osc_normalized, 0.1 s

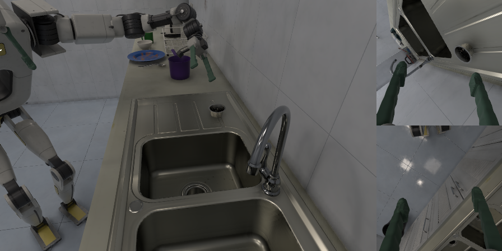R 433 18 1135, 0 0 -100, 0 100 0, 124. L 709 613 1007, 64 -58 -51, 17 75 -64, 124. Camera 1214 -142 1356, -51 65 -57, 79 61 -2

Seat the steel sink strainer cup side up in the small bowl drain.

[0.000, 0.000, 0.000, 0.000, 0.000, 0.000, -1.00, 0.068, -0.005, 0.020, 0.056, 0.028, 0.011, -0.94]
